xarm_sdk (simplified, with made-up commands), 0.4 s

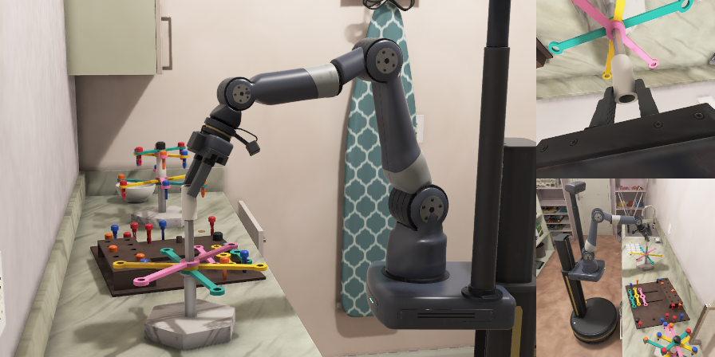R 582 215 314, 43 23 -88, -46 89 1, 30. Base. Camera 415 1727 633, 0 -98 -19, -100 0 0
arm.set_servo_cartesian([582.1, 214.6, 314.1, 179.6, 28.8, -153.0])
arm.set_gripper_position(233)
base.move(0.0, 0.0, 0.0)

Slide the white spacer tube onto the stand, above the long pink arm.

arm.set_servo_cartesian([581.7, 215.0, 273.7, 179.6, 28.8, -153.0])
arm.set_gripper_position(3)
base.move(0.0, -0.1, 0.0)
